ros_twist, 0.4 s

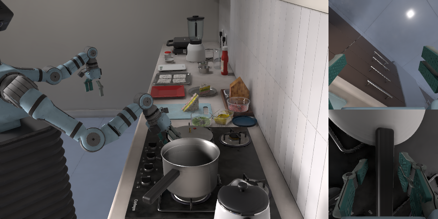R 506 -474 55, 40 -27 -88, 26 -88 39, 54. L 552 212 105, 0 0 -100, 0 100 0, 120. Camera -301 -1368 702, 60 70 -38, 75 -66 -4

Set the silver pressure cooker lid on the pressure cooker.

right_twist: {linear: {x: 0.015, y: -0.001, z: 0.011}, angular: {x: 0.34, y: 0.13, z: 0.00}}
right_gripper: {position: 0.055}
left_twist: {linear: {x: 0.000, y: 0.000, z: 0.000}, angular: {x: 0.00, y: 0.00, z: 0.00}}
left_gripper: {position: 0.120}
